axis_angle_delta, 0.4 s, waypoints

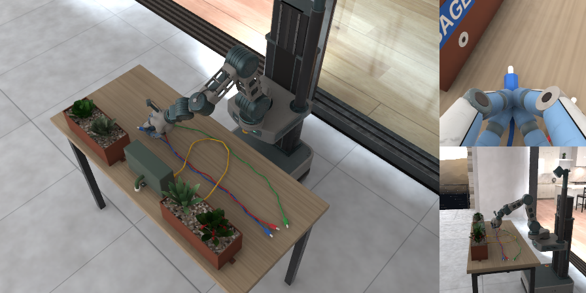R 568 -145 50, 27 -63 -73, -85 19 -49, 1, tips 0 -8 160, 11 0 160, 0 12 160, -13 0 160. Camera 1175 915 1415, -43 -45 -78, -72 70 -1

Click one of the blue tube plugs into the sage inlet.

position: 0.0 0.0 1.4; gripper: 0.0; thumb: 0.0 1.4 -0.8; index: -1.8 0.0 -1.1; middle: 0.0 -1.9 -1.1; ring: 1.9 0.0 -1.0
